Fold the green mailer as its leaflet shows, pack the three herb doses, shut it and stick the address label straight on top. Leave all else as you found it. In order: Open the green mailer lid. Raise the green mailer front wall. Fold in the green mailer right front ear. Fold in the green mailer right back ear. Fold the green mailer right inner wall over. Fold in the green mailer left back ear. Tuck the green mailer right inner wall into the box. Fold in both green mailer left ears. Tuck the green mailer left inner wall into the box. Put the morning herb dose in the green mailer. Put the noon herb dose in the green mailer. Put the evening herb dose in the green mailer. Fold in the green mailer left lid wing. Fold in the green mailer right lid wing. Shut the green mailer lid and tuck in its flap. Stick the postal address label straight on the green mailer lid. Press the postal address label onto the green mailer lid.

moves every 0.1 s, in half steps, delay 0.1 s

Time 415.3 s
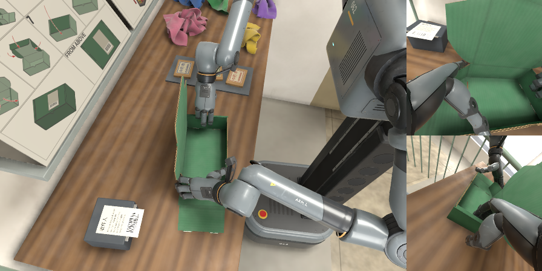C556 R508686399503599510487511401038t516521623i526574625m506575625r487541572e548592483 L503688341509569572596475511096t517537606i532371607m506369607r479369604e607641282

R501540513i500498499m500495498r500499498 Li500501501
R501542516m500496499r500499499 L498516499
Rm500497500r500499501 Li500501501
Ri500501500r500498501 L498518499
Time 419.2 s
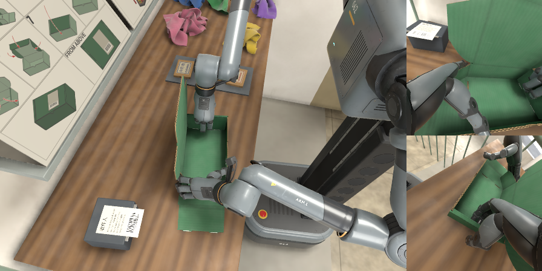C556 R507688397504593538488538408035t516521623i526573624m506572624r487541564e539588470 L503688341509569572596475512096t517537606i532370606m506369607r479369604e607641282

R502504521471502496500r500502511
R502500524465504497500r500501509 Lt490492504
R500498524468504496500r500501506 L500516497
R499502522480502497500r500500504 Li500502501
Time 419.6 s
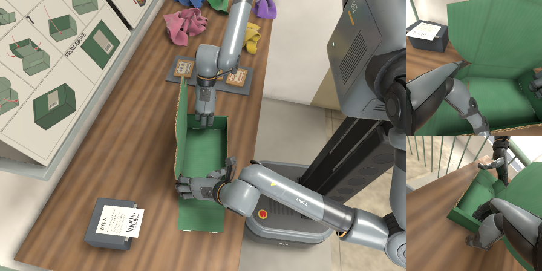C556 R508686399503599515487515402037t516521623i526574624m506575625r487543575e547590482 L503688341509569572596475512096t517537606i532370607m506369607r479369604e607641282

R498508516i500499500r500499501 L500516497
R499516512i500497500m500495499r500498498
R499526509i500496500m500493499r500497498
R499536512i500495500m500493499r500498497 Li500501501
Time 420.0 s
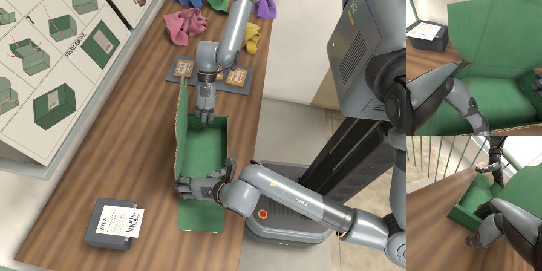C556 R508686400502599510487511401038t516521623i526575625m506576625r487542574e548591483 L503688341509569572596475512096t517537606i532371607m506369607r479369604e607641282

R501544516m500494499r500498497
Ri500497500m500495499r500499498
R503540520r500499499 L498518499
Rr500499499
